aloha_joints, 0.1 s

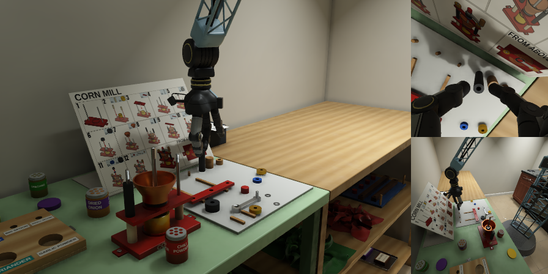R joints 30 73 -6 67 9 40 46, 743 -445 87, 0 0 -100, 10 -100 0, 32, tips 0 -29 176, 30 125 157, 0 26 178, -30 121 161. Torso joints 810. Camera 320 546 431, 37 -89 -28, -92 -38 -1
[0.521, 1.280, -0.103, 1.178, 0.158, 0.695, 0.803, 0.21, 0.000, -0.029, 0.176, 0.030, 0.125, 0.157, 0.000, 0.026, 0.178, -0.030, 0.121, 0.161, 0.810]

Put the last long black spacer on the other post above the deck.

[0.522, 1.303, -0.102, 1.164, 0.160, 0.683, 0.802, 0.21, 0.000, -0.029, 0.176, 0.030, 0.125, 0.157, 0.000, 0.027, 0.178, -0.030, 0.124, 0.157, 0.810]
